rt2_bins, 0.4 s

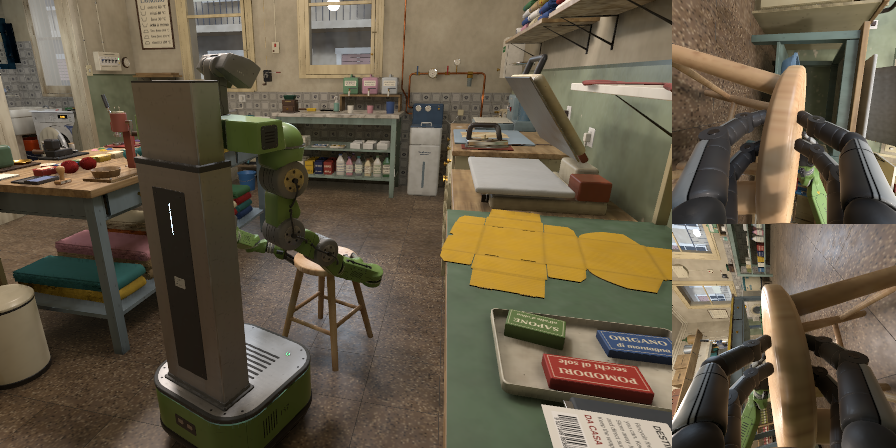R 590 -106 437, 56 80 -23, -13 -19 -97, 27, tips 18 -20 146, 18 23 147, -18 23 147, -18 -20 146. L 590 121 437, 57 -79 -23, 13 -19 97, 27, tips 18 20 146, 18 -23 146, -18 -23 146, -18 20 146. Base. Camera -865 -1003 1218, 79 52 -33, 55 -84 0

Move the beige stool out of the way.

0 128 128 128 128 128 128 186 128 121 129 128 137 130 128 137 130 128 118 130 128 128 127 128 128 128 186 128 135 129 128 119 130 128 119 130 128 137 129 128 128 128
